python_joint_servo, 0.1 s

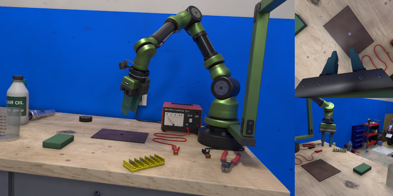R joints 33 31 75 121 -78 76 -101, 343 109 1020, 23 -26 -94, -49 -87 12, 34. Camera 192 920 1157, 11 -99 -11, -99 -12 7
arm.servo_j([0.569, 0.533, 1.302, 2.110, -1.367, 1.334, -1.766])
arm.gripper.move(0.034)

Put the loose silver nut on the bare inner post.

arm.servo_j([0.561, 0.583, 1.168, 2.117, -1.460, 1.293, -1.512])
